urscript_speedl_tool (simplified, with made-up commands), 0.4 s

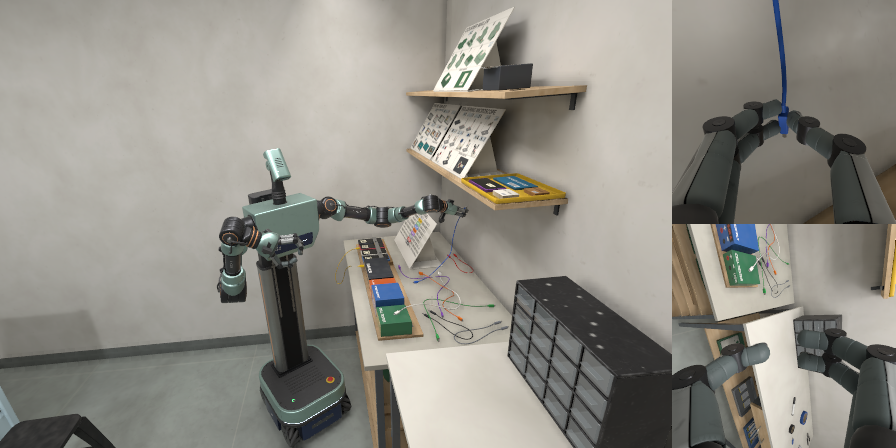R -162 507 1058, 83 53 19, 55 -84 -5, 24, tips 0 -21 129, 12 20 131, -12 20 131. L 596 614 1680, 80 36 47, -42 -22 88, 3, tips 0 10 145, 12 -10 147, -12 -10 147. Base. Camera 1800, -3 35 93, 100 8 0

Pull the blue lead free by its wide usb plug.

right: speedl(in_tool([0.000, 0.000, 0.000, 0.00, 0.00, 0.00]), a=5)
right: rq_move(206)
right: set_thumb([0.000, 0.000, 0.000])
right: set_index([0.000, 0.000, 0.000])
right: set_middle([0.000, 0.000, 0.000])
left: speedl(in_tool([-0.057, 0.012, -0.027, -0.01, -0.16, 0.03]), a=5)
left: rq_move(255)
left: set_thumb([0.000, 0.000, 0.000])
left: set_index([0.000, 0.000, 0.000])
left: set_middle([0.000, 0.000, 0.000])
set_base([0.000, 0.000, 0.000])
